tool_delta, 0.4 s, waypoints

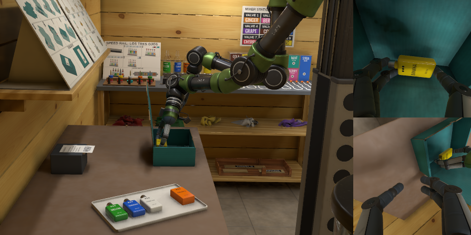R 25 476 1906, -37 84 -40, -17 -48 -86, 35, tips 0 -27 146, 12 25 147, -12 25 147. L -44 563 1682, -29 96 1, 7 3 -100, 76, tips 0 49 145, 12 -53 147, -12 -35 147. Base. Camera 1422, 1 27 96, 100 -3 0

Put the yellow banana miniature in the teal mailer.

R500500500500500500500t500500500i500499500m500501500 L510502536497508500485t500485500i500510500m500512498 B500500500
